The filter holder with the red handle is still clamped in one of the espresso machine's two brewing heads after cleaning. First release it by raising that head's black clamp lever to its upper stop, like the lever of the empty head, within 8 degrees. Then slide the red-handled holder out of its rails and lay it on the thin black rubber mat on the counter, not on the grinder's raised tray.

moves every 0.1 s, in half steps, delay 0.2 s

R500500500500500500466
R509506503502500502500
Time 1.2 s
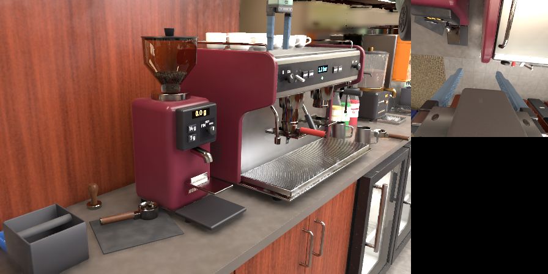C515 R558511556500600500567500574080e629462536

R524516508503500504500
R544528517505500507500
R561542524510500512500
R572552530513500514500e598536481
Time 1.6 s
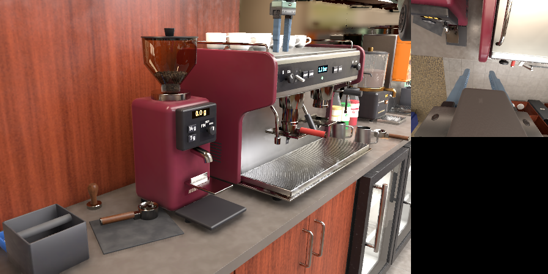C515 R561513557498600502567500574046e632463535

R575556534513500516500e600538470
R569558537515500516500
R566558539515500516500
R564560542515500518500
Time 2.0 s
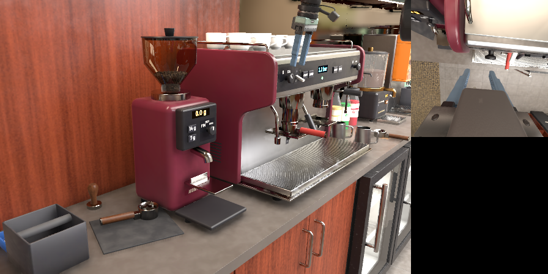C515 R577525564487598512567500574046e653471531

R560564544515500518500
R557564547517500517500e561562451
R551564550518502519500
R548566555518502519500
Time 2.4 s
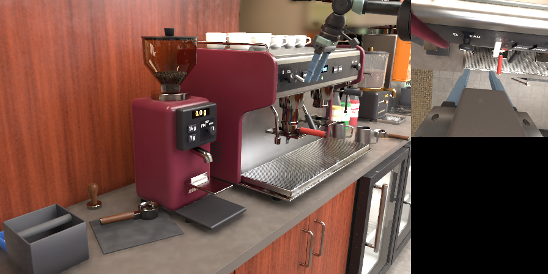C515 R591539573474594523567500574046e670485521

R546568557518500519500
R542568558518500521500e519572456
R537568561520500521500e508572462
R533568561520500521500e497572470
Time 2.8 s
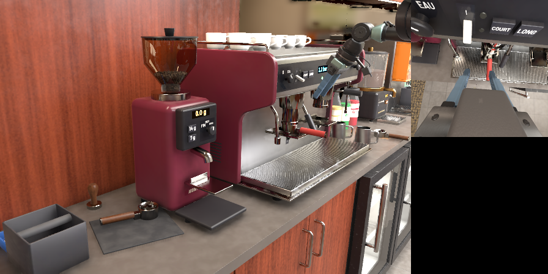C515 R602554586460584536567501574046e679502510

R529568562520502521500
R525566565520502521500
R521566563520500521500
R517556554517500517500
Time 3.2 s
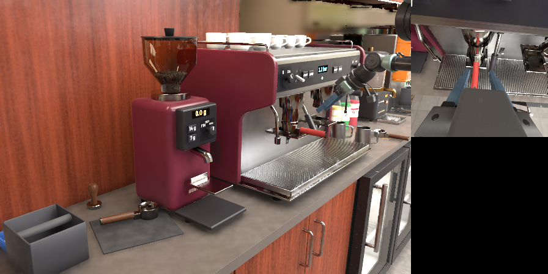C515 R609569599447570548567500574046e679518503

R511540539512500512500
R506522521507500507500
R501508508
hold
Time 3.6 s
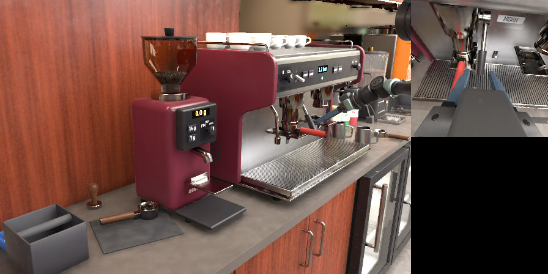C515 R613580610439558555567500574046e671531503

hold
R490508510
R477516522
R467524530
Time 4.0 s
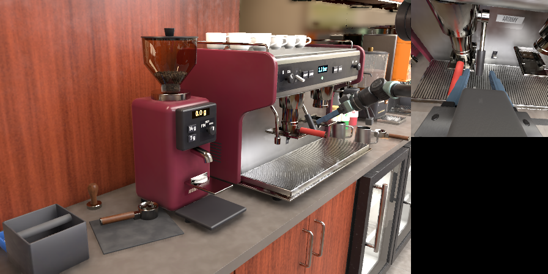C515 R613581611439557555567500574046e670533503

R465528532
R470526527e467498532
R477520520
R490510510
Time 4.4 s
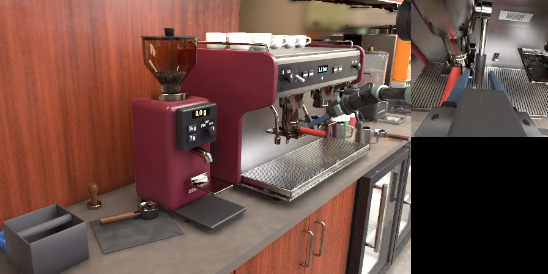C515 R606586617439557555567500574046e663534510

R496502503
hold
R500500500500500500460
R500502502500500500460
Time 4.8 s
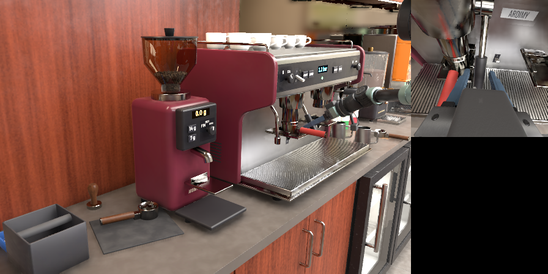C515 R603588619439557555567500574046e659534513

R500502502500500500462
hold
hold
hold
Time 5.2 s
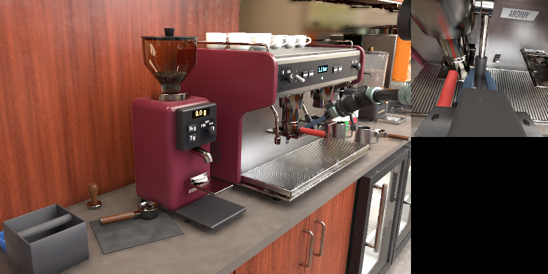C515 R603588619439557555567500574024e659534513

R511490492497500496500
R521480482492500491500
R532462472490500488500
R541446467487500486500
R537436467487500486500e548438498
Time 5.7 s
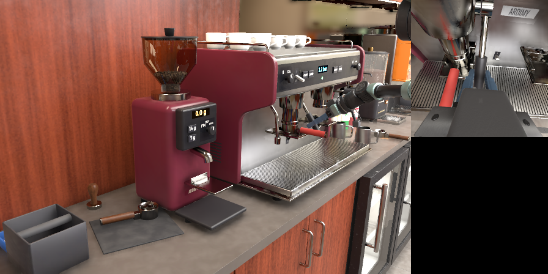C515 R606586617443563552567500574024e662531513

R532426474487500486500
R523424482485500486500
R514428487488500488500
R507438495490500492500
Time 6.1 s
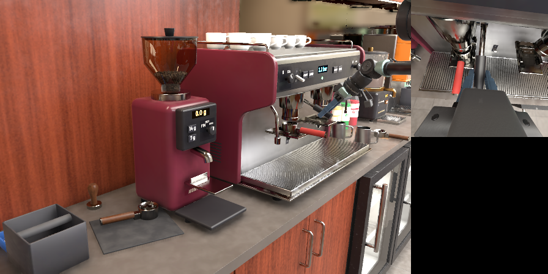C515 R613573610452576544567500574024e672518513

R502458500495502495500
R500474500
R500482500
hold
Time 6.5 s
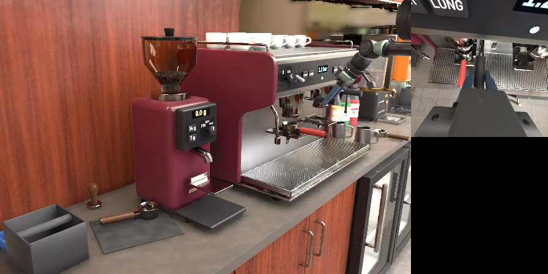C515 R615564609458582538567500574024e673507516

hold
R500488502502500502522
Re502488502
R503500493
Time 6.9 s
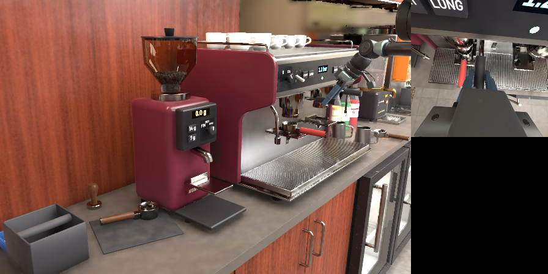C515 R615564609458582538567500574024e673507516

hold
R507512493
R519520482
R533532466
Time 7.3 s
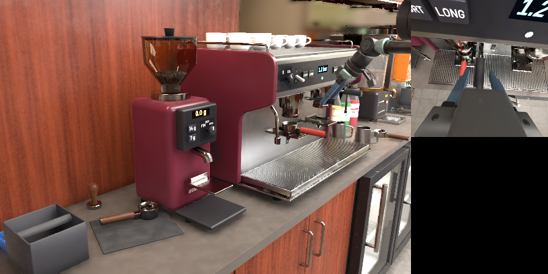C515 R615562609457582539567500574046e674506516

R546548449
R525554443
R474552442e513522469
R445544451
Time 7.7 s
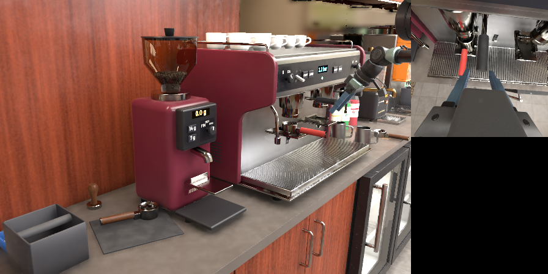C515 R623570600457582539567500574046e679510508

R449530466
R468516481
R489506494
hold
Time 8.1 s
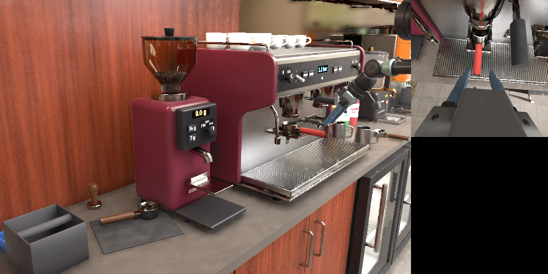C515 R613579591457582539567500574046e680515503

hold
hold
R490506510
R475516523
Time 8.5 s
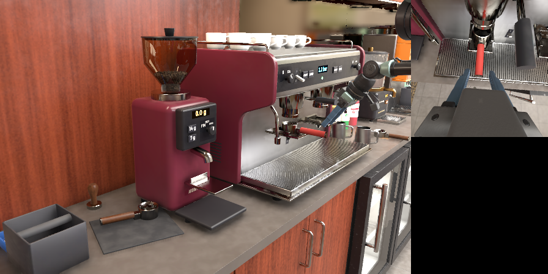C515 R612579591457582539567500574046e680516503

R459526535
R449532545
R453532543e454508549
R461528533
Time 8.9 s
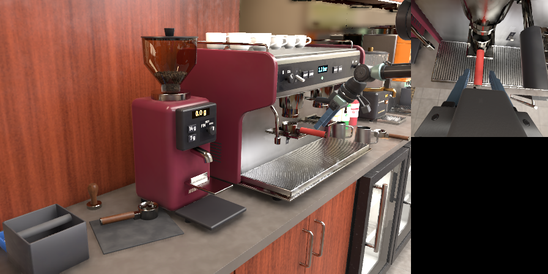C515 R606583597457582539567500574046e675518509

R472524525
R479520518
R490512510
hold
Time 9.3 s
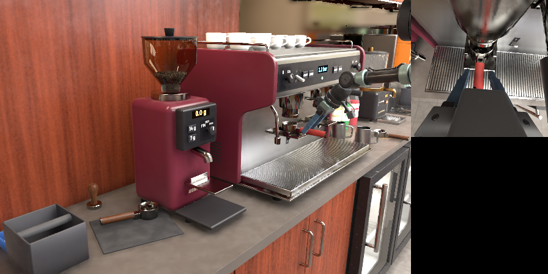C515 R598590604457582538567500574046e666520517

hold
R500498500500500500460
R500500500500500500460
R498502500500500500460
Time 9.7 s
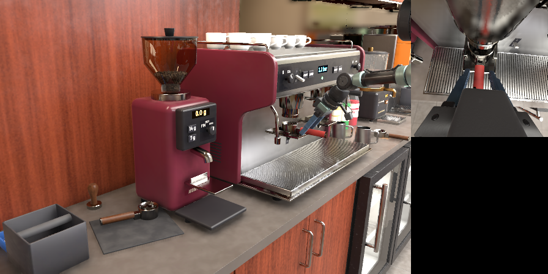C515 R597590605457582539567500574046e664521519

R500502500500500500473
hold
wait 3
R514500487
R530500474
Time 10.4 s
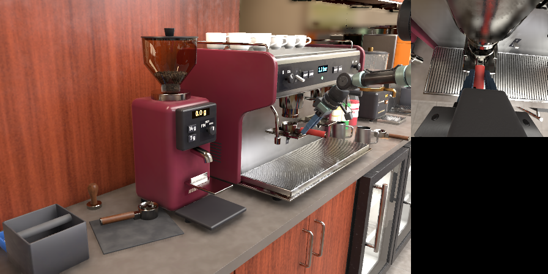C515 R597590605457582539567500574023e664521519

R544500462
R553498452e547496453
R561496445e551492444
R559494441500498500500e550492439
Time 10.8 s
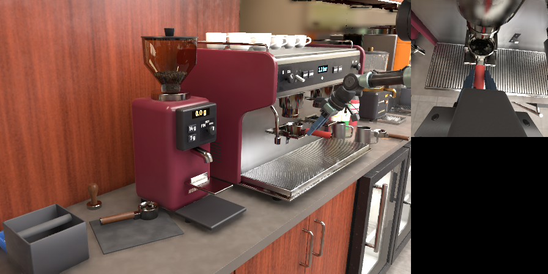C515 R602590600457582539567500574023e669522513

R522494429500488500500
R482496418500476500500
R447496416500468502500
R426496422500464502500
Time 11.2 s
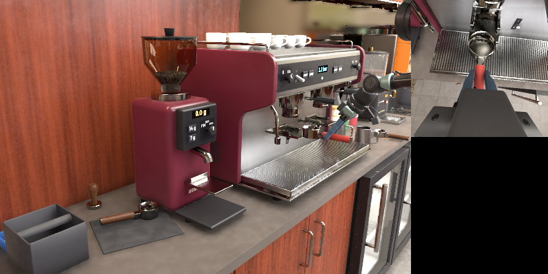C515 R613590585456582537564500577023e680520500

R420498423500464502500e495500507
R420498425500466502500e494500511
R422498424500470502500e490504514
R422500424500472502500
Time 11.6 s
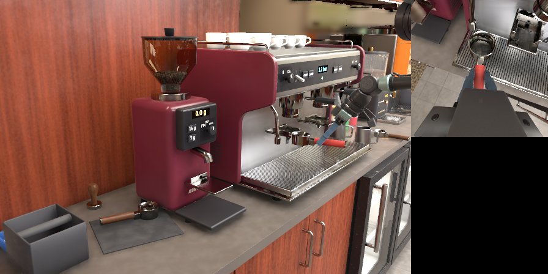C515 R598591567449582524542500591023e680521498

R422500424500474502500
R422498424500476502500
R422498426500478502500
R423500428500480502500
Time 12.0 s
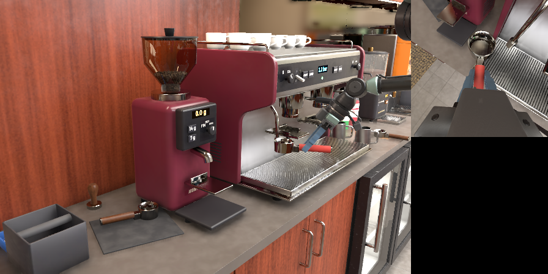C515 R580591551445582512521500598022e677523502

R421500428500484502500
R419498433500486502500
R416498435500486502500
R413498442500486502500
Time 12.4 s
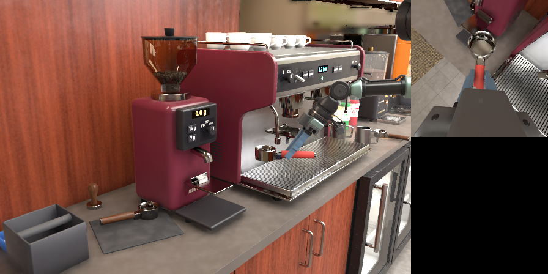C515 R563592535444582504506500600022e669528508

R408498449498490502500
R405498458498492502500
R404498464500494502500
R402496470501496504500
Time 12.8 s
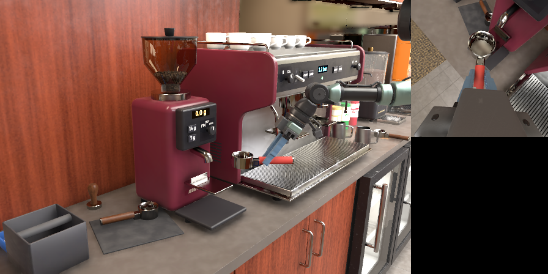C515 R543592522444583498497500600022e653536515

R399496477
R400498483500498502500
R398496485
R396496486
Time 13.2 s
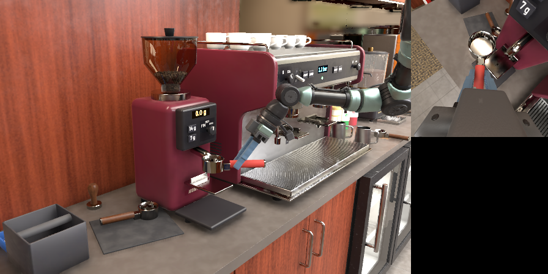C515 R520592515444582496493500600022e632542519

R398496487501500504500e403482505
R397494489
R397494489
R397494489
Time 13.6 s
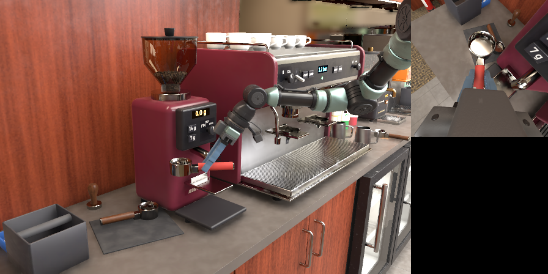C515 R497593511444583495492500600022e608541520

R397494489
R397494489501498504500
R403492490
R408490494
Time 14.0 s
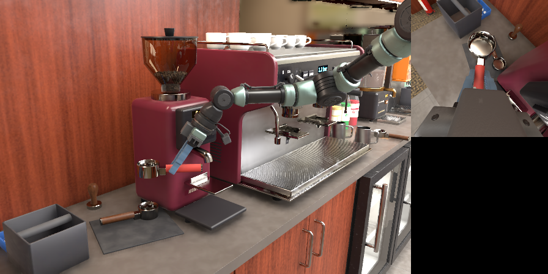C515 R474594508444583495492500600022e585534516

R422490495
R441488498
R466488502
hold
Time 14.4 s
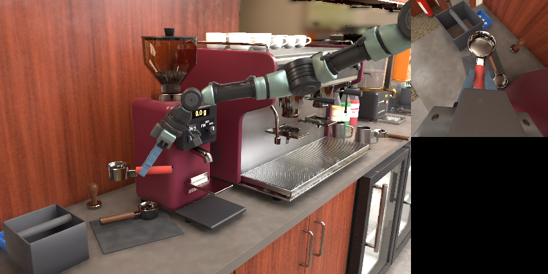C515 R455594505444583494491501600022e564525503

R497492507
hold
R498496502
R498500500
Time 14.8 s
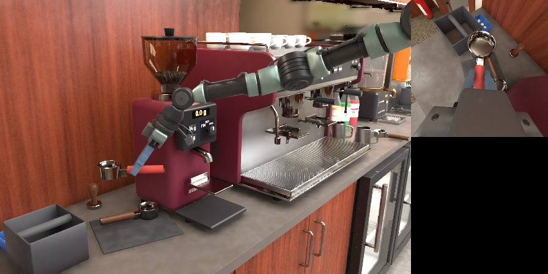C515 R450593505443582495491500600022e559521498

R498508500e501510504
R500520500e501524506
R500532502e501534504
R498540502e500538498
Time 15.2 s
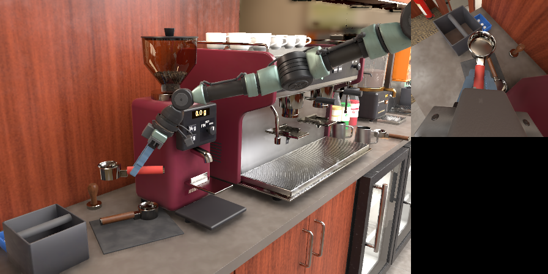C515 R450594505443582495491500600022e558522497

R498546500e497542494
R500542500e499542496
R500534500e502538502
R500530502e503536504
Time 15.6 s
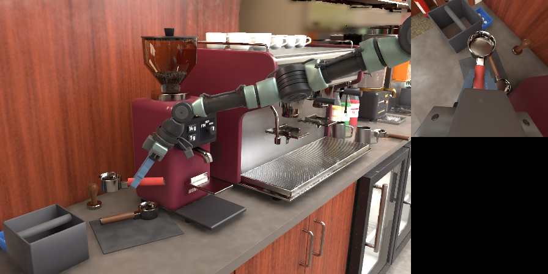C515 R450604505443582495491500600022e558530496

R498530502e503536506
R500534500e503540506
R500534500e503540504
R500532500e503538504
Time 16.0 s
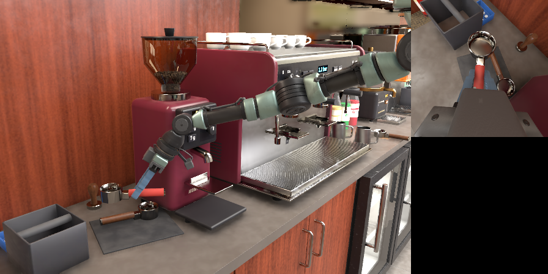C515 R450612506443582495491500600022e558538496

R500534500e500538502
R500534500e500538502
R498532500e501536504
R498534500e500538502
